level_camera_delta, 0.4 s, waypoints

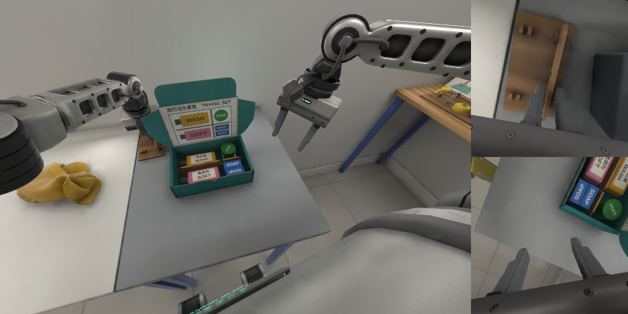R 131 293 302, -19 98 -8, -79 -10 61, 61. L -288 422 445, -5 98 17, 96 0 29, 16. Base. Head -23 50. Camera 1274, 0 77 64, 100 0 0

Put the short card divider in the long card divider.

R500500500500499500500 L500500500500500500484 B500500500
